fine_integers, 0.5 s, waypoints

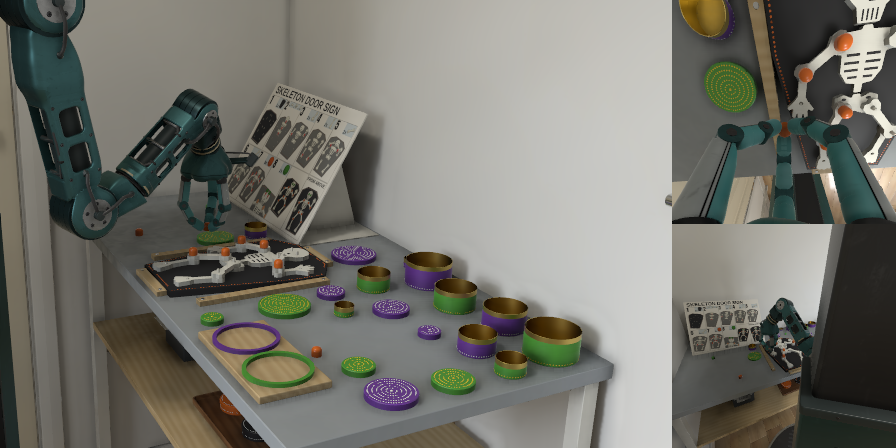R 263 282 67, 0 1 -100, -3 -100 -1, 10, tips 0 -12 151, 12 7 151, -11 7 151. Base. Camera 658 -1321 593, -9 95 -30, 99 10 4
26349,28238,6675,-31335,436,26,967,0,-1227,15097,1208,698,15122,-1141,659,15127,0,0,0

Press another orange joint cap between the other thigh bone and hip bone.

32848,19308,6458,-31319,2480,-80,0,0,398,14208,-970,-532,13630,1055,-631,13562,-1,-3,0
